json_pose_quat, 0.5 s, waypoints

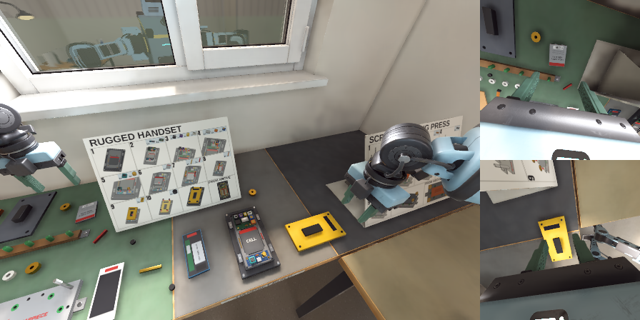R 434 -324 136, 0 0 -100, -97 -25 0, 48. L 538 499 164, 0 0 -100, 27 -96 0, 77. Base. Head -3 41. Camera 191 -4 536, 75 -4 -66, -5 -100 0
{"right": {"position": [0.434, -0.324, 0.136], "rotation": [0.002, -0.791, 0.612, 0.000], "gripper": 0.048}, "left": {"position": [0.538, 0.499, 0.164], "rotation": [0.001, 0.991, 0.134, -0.001], "gripper": 0.077}, "base": [0.000, 0.000, 0.000], "head": [-0.050, 0.720]}

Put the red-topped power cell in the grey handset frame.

{"right": {"position": [0.433, -0.324, 0.135]}, "left": {"position": [0.550, 0.515, 0.050], "rotation": [-0.002, 0.979, 0.201, 0.001], "gripper": 0.081}}
